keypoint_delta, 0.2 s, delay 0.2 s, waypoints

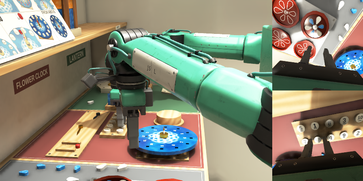R -59 397 1056, 0 100 0, 16 0 99, 30. L -15 299 682, 0 100 0, -11 0 99, 36. Base. Camera 435, -1 26 96, 100 3 0

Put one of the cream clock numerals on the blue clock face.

R502511500497499501498499501 L500500500501500499500500499 B500500500
